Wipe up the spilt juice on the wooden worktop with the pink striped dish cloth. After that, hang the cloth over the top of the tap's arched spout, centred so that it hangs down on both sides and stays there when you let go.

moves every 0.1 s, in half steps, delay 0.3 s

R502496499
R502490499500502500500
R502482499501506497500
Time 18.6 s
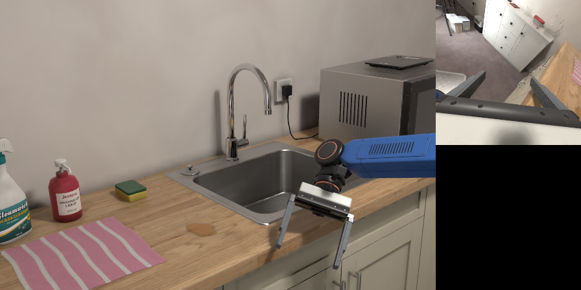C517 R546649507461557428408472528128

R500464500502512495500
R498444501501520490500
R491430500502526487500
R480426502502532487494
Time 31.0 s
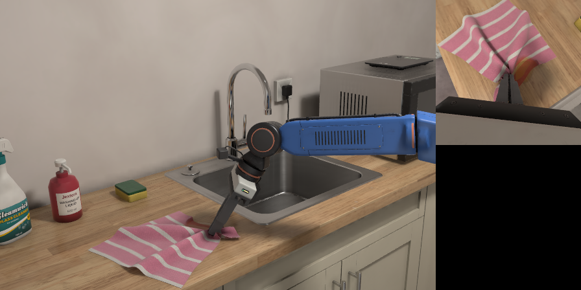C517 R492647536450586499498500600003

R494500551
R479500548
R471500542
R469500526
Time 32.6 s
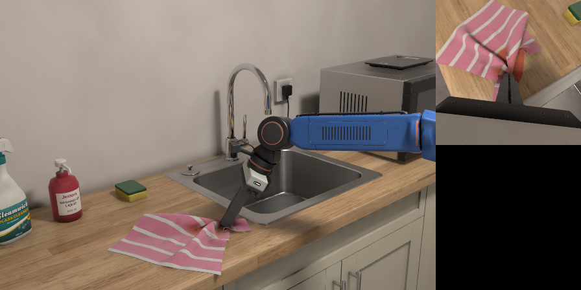C517 R499647547450587500499500600003

R484500525
R499500503
R518500483
R531500469
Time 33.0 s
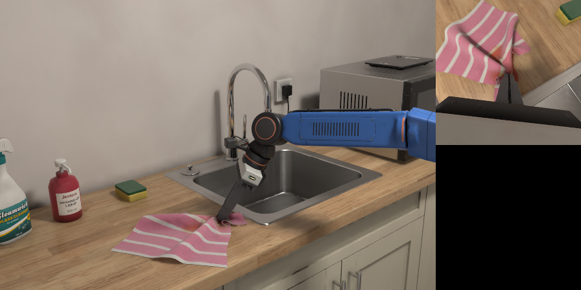C517 R497647554450587499498500600003

R538500465
R532500471
R522500478
hold
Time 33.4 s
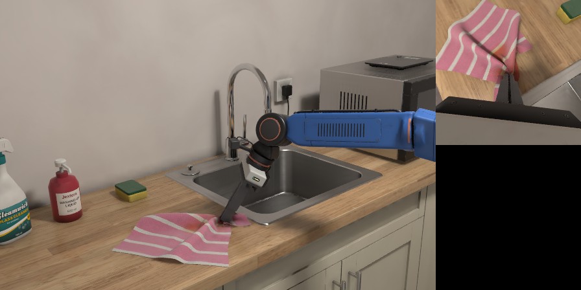C517 R499647553450587500499500600003

R505500493
hold
hold
hold
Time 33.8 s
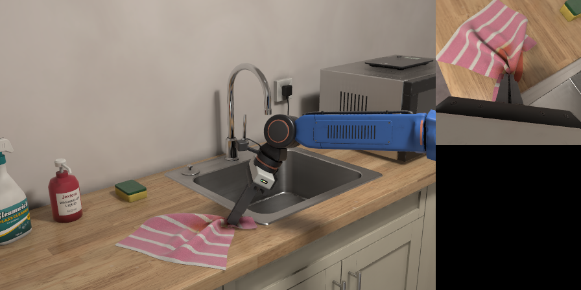C517 R503647549450587500499499600003

hold
R503490498
R509478500500502500500
R515458503499504503500
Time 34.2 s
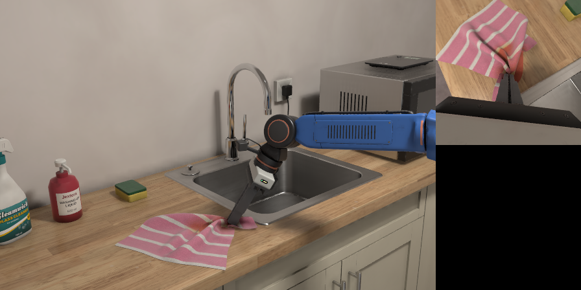C517 R503647549450587500499499600003

R521440504500506504500
R526424506501508506500
R532414507501510506500
R532406512501510506500
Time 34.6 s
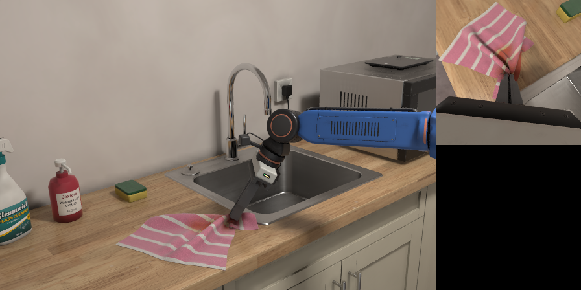C517 R505643549450586500500500600003

R529406516501510506500
R526402522504510507500
R523398528508508507500
R519396538510508506500
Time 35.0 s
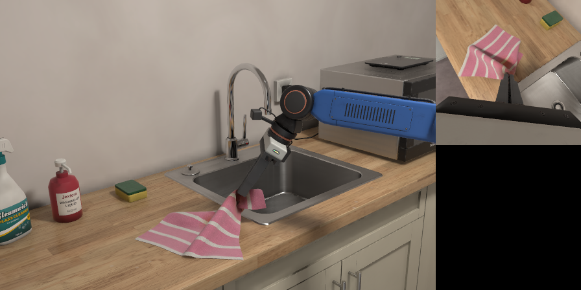C517 R511627551446584504506500600003

R514394542510510506500
R512392546512510505500
R512392546512510505500
R514394545512510505500
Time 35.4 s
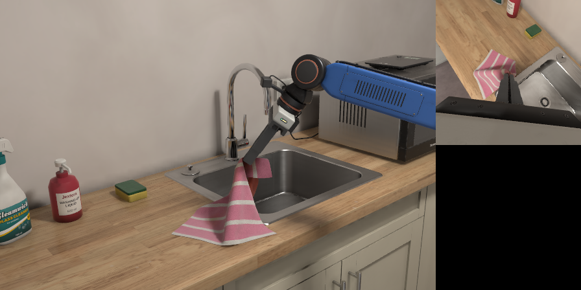C517 R515604558443581512513495599003

R514396545513508507500
R514404541513508507500
R510420534509508504500
R507440521506506503500
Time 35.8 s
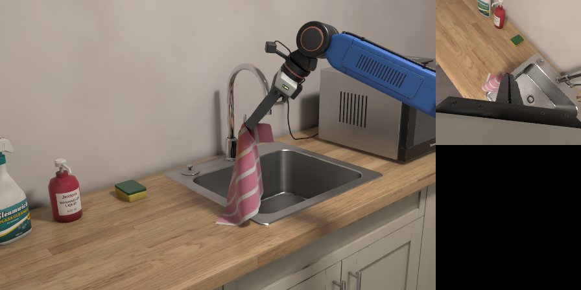C517 R518583568441578522520488597003

R506460515
R504478507504502503500
hold
hold
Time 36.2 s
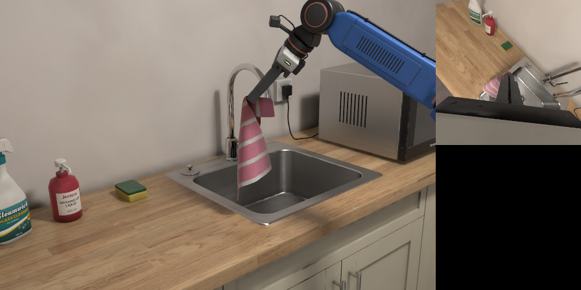C517 R520569575440575528525484596003

hold
hold
hold
hold
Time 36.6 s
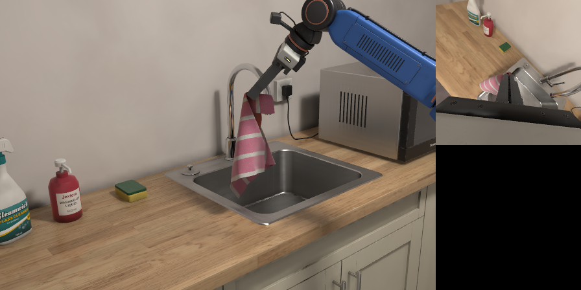C517 R520567575440574530525483595003

hold
hold
hold
hold
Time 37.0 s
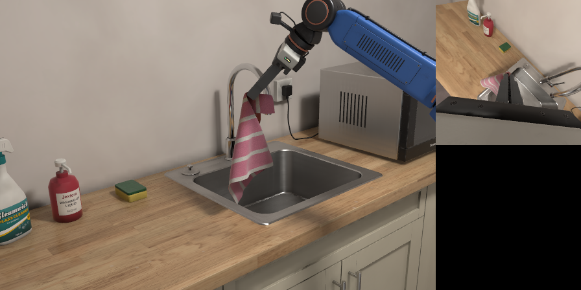C517 R520567575440574530525483595003

hold
hold
hold
hold
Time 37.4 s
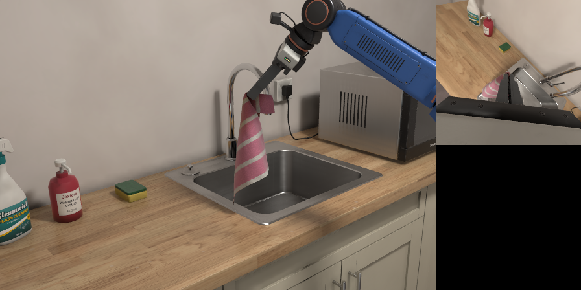C517 R520567575440574530525483595003

hold
hold
hold
hold
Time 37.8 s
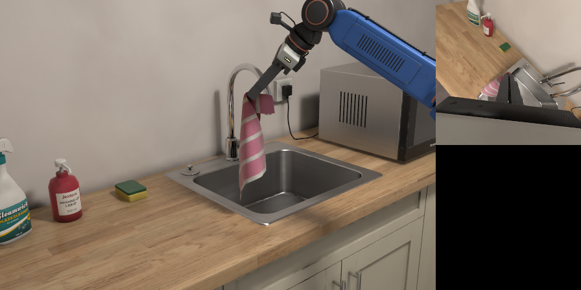C517 R520567575440574530525483595003

hold
R498488508502500503500
R491480521504502507500
R481468545509506511500
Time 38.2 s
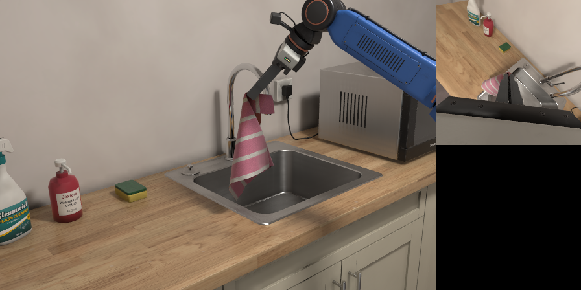C517 R520567575440574530525483595003

R476458564511510515500
R470448581513512520500
R466442590515512523500
R465438593515512523500
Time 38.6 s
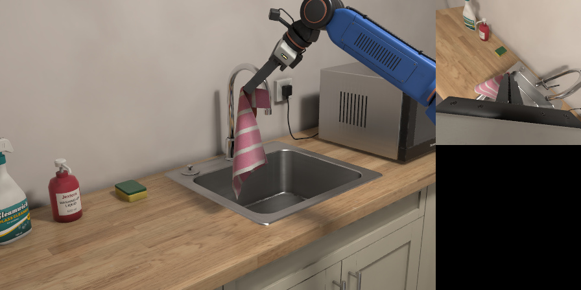C517 R517563582437570534529481594003

R463438594515514523500
R463436594516514525500
R465436593518514524500
R475442594517512522500
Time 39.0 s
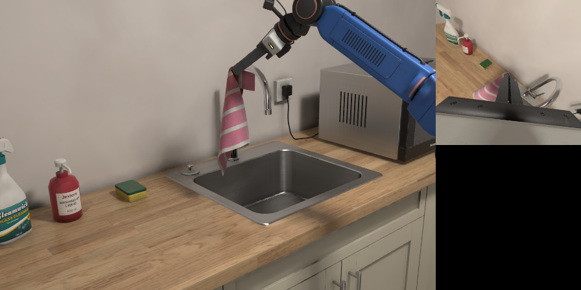C517 R510552601431557545539478589003

R484448594513510520500
R504456597511508515500
R519466595508506509500
R536474590506504506500
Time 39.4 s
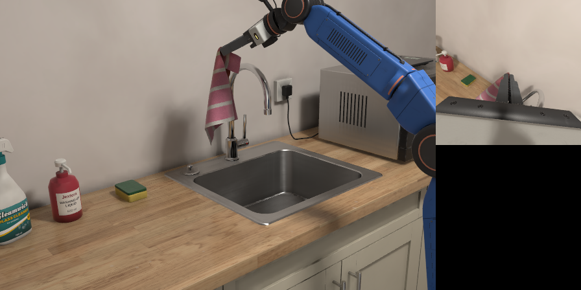C517 R503541620428541556550476583003

R547482584
R556486572
R559492561501500502500
R561494551
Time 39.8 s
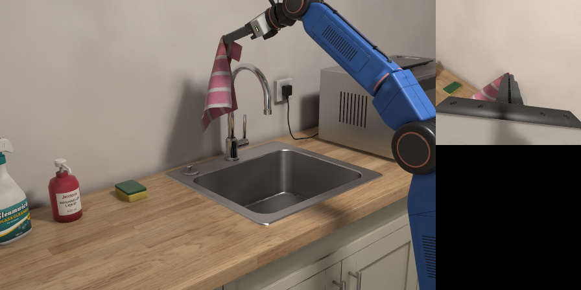C517 R507536640428535560554476580003

R561498548
R562502545
R563506543
R559518540
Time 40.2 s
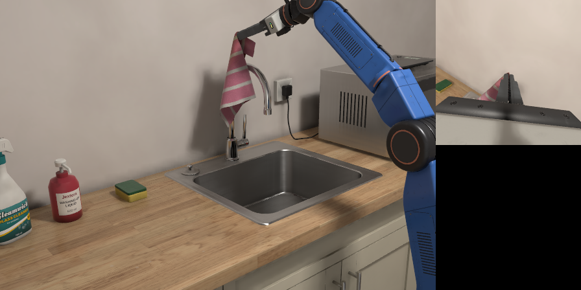C517 R519536653427534559554476581003

R556526539
R550536536
R545544532
R539554524
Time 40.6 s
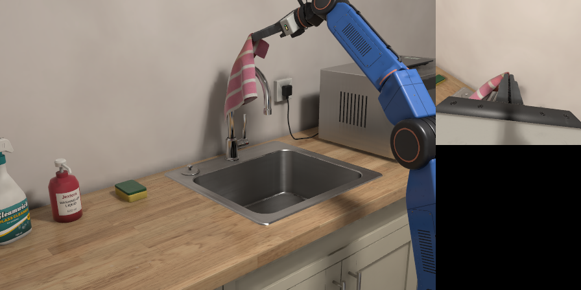C517 R531539662427534559554476580003

R531560519
R520568512
R512568505
R505564497
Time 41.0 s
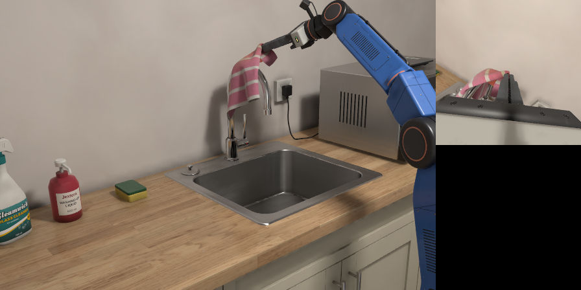C517 R539549669427534560554476580003

R499556494
R498540492
R497526495
R500510496
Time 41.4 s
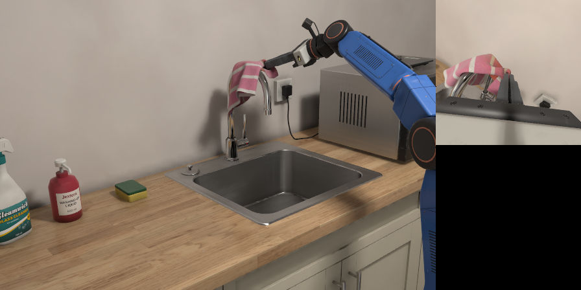C517 R541564670427534560555476580003

hold
hold
hold
hold
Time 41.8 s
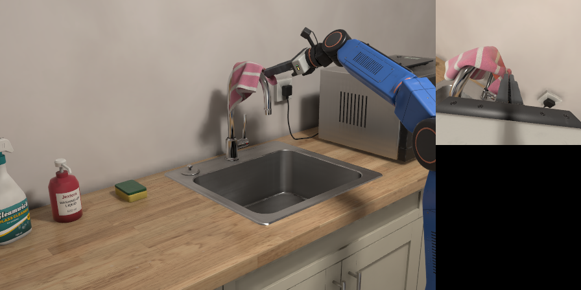C517 R540569670427534560555476580003

hold
hold
hold
hold
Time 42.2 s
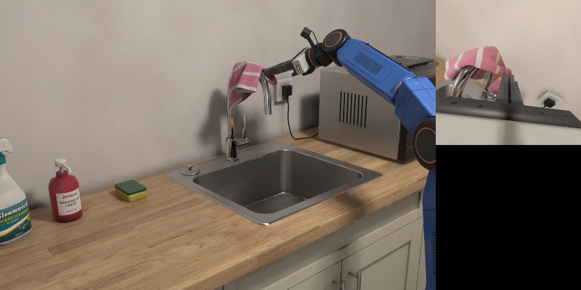C517 R540569670427534560555476580003

hold
hold
hold
hold
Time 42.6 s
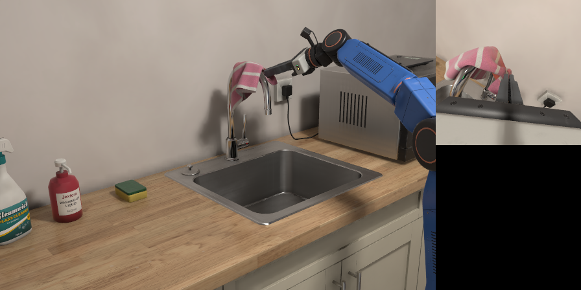C517 R540569670427534560555476580003

hold
R503498498500500500540
R506502499500500500540
R507502501500500500540
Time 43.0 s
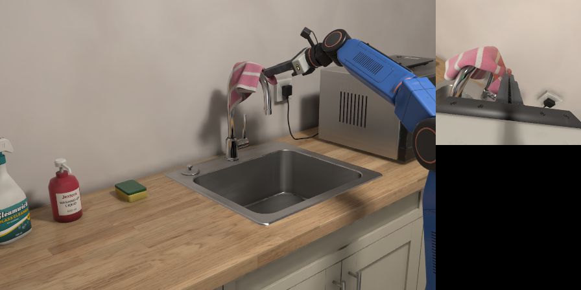C517 R540569670427534560555476580003

R508502502500500500540
R508500502500500500540
R510498501500500500522
R516488496
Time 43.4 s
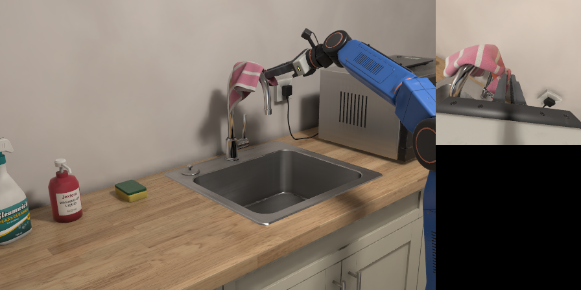C517 R540570670427534560555476580011

R525478488500500500531
R544464476
R561454466500500500512
R572444460
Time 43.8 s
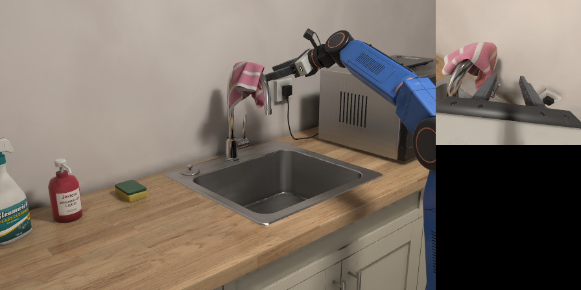C517 R543570670427534560554476580074

R576442460500500500510
R574442461
R569448464500500500504
R552460471
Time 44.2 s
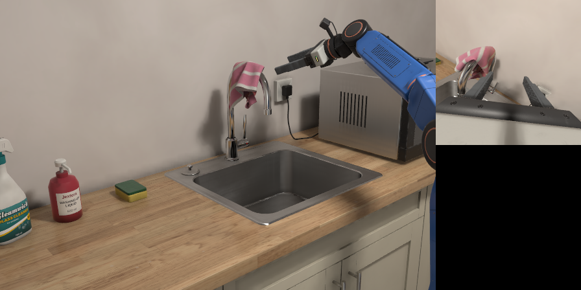C517 R555561664427534560554476580096

R535472480
R516486491
R507492496
hold
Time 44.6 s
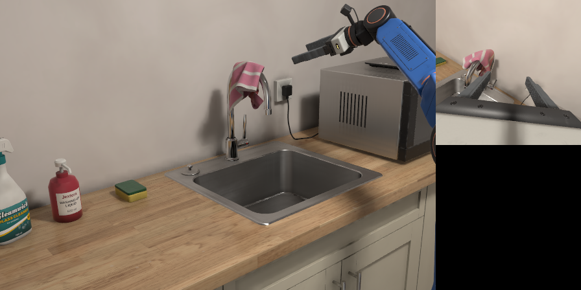C517 R567553658427534560554476580100

hold
hold
hold
hold
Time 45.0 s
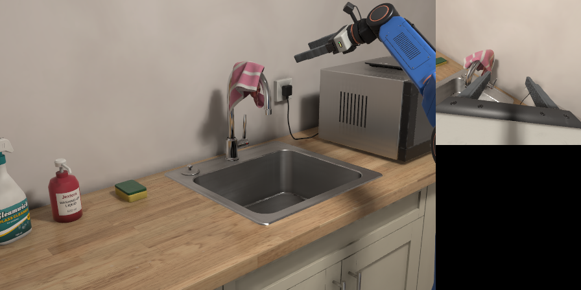C517 R569551657427534560554476580100

hold
hold
hold
hold
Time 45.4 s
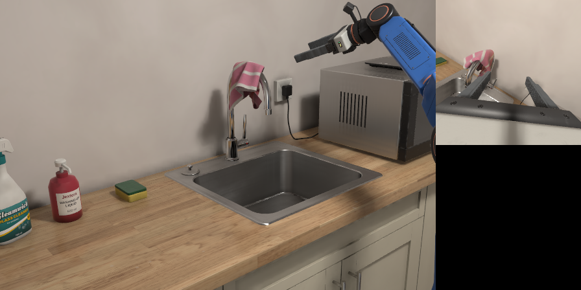C517 R568551657427534560554476580100

hold
hold
hold
hold
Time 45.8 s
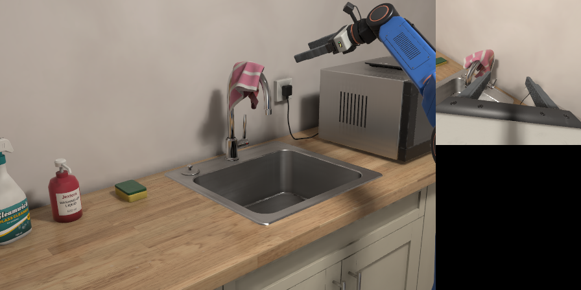C517 R568551657427534560554476580100

hold
hold
hold
hold
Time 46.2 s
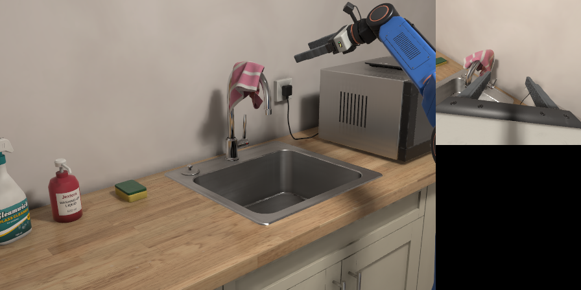C517 R568551657427534560554476580100

hold
hold
hold
hold
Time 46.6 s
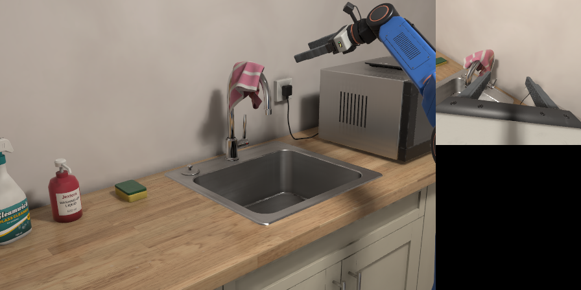C517 R568551657427534560554476580100

hold
hold
hold
hold
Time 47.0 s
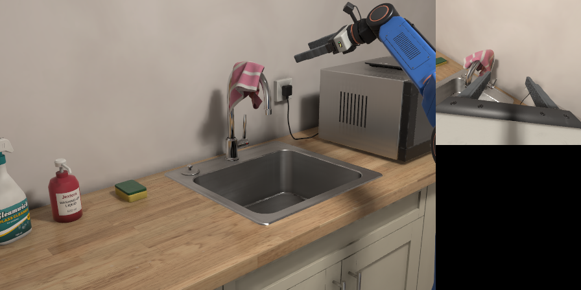C517 R568551657427534560554476580100

hold
hold
hold
hold
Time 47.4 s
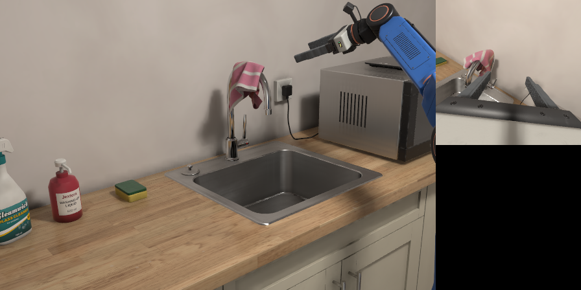C517 R568551657427534560554476580100

hold
hold
hold
hold
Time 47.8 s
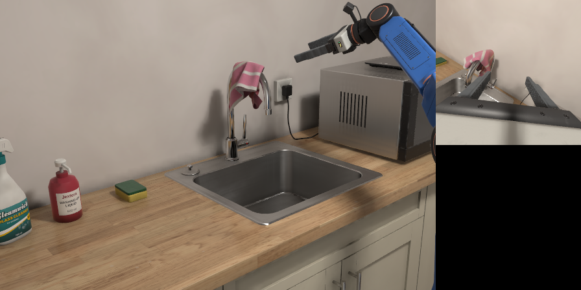C517 R568551657427534560554476580100

done
